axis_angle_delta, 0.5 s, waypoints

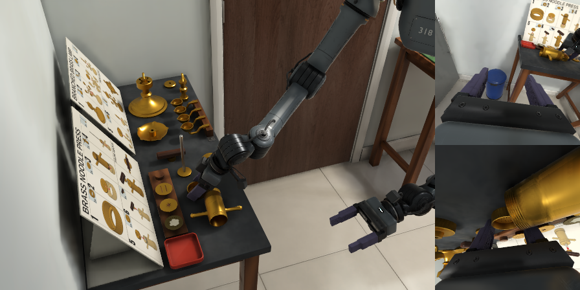R 612 -457 821, 25 -50 -83, 90 45 0, 59. L 528 -21 862, 82 -51 -26, -53 -85 0, 80. Base. Camera 1259 180 1750, -58 -49 -64, -63 77 -2

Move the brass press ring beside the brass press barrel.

right position: -4.2 2.5 6.7; rotation: 0.70 -0.71 0.06 0.1; gripper: 4.9
base: 0.0 0.0 0.0
